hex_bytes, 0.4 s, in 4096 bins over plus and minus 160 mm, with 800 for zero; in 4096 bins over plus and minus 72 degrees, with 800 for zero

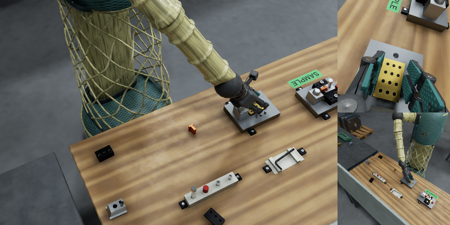R 318 1068 868, 58 76 30, 47 0 -88, 43. Base. Camera 1123, 0 79 61, 100 0 0

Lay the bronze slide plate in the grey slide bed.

7FE8018058008008005EF800800800
